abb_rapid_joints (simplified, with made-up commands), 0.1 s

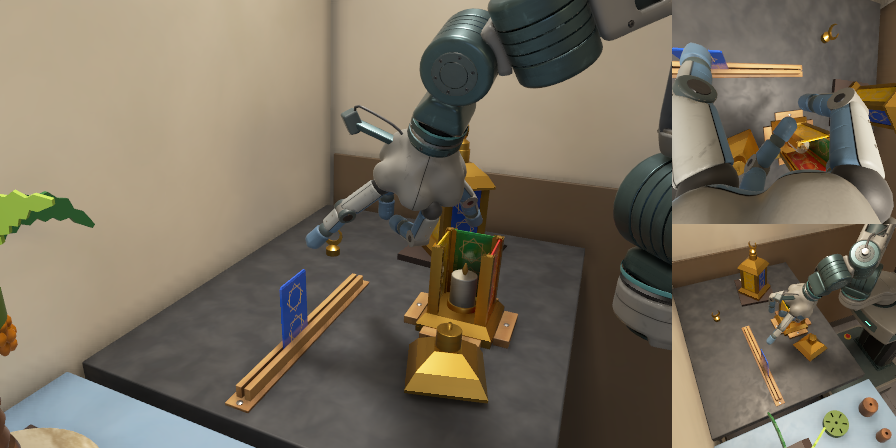R joints -4 -34 -7 129 44 45 138, 542 28 151, 34 -36 -87, -71 -70 1, 160, tips 0 -113 147, 39 0 158, 0 112 147, 9 0 141. Torso joints 493. Base. Camera 332 645 414, 41 -84 -36, -90 -44 1
MoveAbsJ [-3.7,-34.1,-7.2,129.3,44.2,45.2,137.5], v10, fine, tool0;
g_MoveTo 160.4;
Set_thumb [0.0,-112.8,146.7];
Set_index [38.6,0.0,157.6];
Set_middle [0.0,112.5,147.0];
Set_ring [8.8,0.0,140.9];
Set_torso [492.6];
Set_base [0.0,0.0,0.0];

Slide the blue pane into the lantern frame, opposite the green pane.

MoveAbsJ [-2.5,-35.1,-6.2,128.4,39.2,41.3,132.9], v150, fine, tool0;
Set_index [38.2,0.0,157.8];
Set_middle [0.0,112.4,147.1];
Set_ring [8.3,0.0,141.5];
Set_base [-0.1,0.0,0.0];
